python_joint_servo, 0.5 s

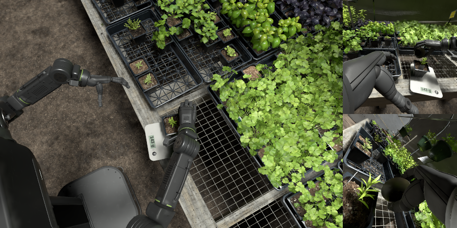R joints 48 7 -52 65 68 -33 -42, 627 100 147, 34 34 -88, 35 82 46, 54, tips 13 7 105, 18 75 105, 3 73 105, -10 68 102, -23 70 92. L joints -21 34 25 134 67 -64 38, 400 257 219, 16 -72 -67, -98 -21 0, 81, tips 13 24 95, 18 -103 96, 3 -103 97, -10 -103 94, -24 -98 77. Torso joints 736. Camera 419 -178 1007, 17 32 -93, 89 -45 0
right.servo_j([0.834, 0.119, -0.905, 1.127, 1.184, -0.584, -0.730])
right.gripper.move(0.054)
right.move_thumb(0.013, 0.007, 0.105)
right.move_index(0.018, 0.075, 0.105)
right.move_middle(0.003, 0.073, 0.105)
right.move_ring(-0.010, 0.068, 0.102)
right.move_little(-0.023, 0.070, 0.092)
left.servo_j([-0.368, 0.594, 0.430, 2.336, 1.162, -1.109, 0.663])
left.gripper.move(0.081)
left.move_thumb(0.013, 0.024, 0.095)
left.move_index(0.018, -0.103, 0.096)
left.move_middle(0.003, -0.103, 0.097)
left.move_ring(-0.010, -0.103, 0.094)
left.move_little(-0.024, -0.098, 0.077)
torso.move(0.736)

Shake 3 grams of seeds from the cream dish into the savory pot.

right.servo_j([0.742, 0.149, -0.892, 1.177, 1.444, -0.467, -1.316])
right.gripper.move(0.039)
right.move_thumb(0.015, 0.023, 0.104)
right.move_index(0.016, 0.065, 0.105)
right.move_middle(0.004, 0.068, 0.105)
right.move_little(-0.023, 0.069, 0.092)
left.move_ring(-0.010, -0.102, 0.095)
left.move_little(-0.024, -0.100, 0.076)
